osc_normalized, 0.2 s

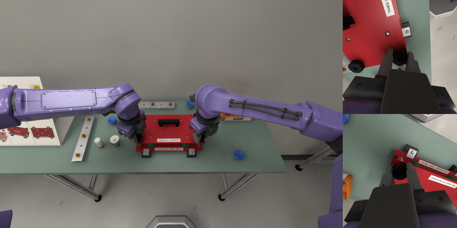R 432 -113 110, 0 0 -100, -55 83 0, 30. L 432 132 110, 0 0 -100, -91 42 0, 31. Base. Head 0 52. Camera 125 0 639, 62 0 -78, 0 -100 0

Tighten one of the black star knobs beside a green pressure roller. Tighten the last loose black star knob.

[-0.003, -0.004, -0.001, 0.000, 0.001, -0.711, 0.99, 0.000, 0.000, 0.000, 0.000, -0.001, -0.711, 0.99, 0.000, 0.000, 0.000, 0.000, 0.000]
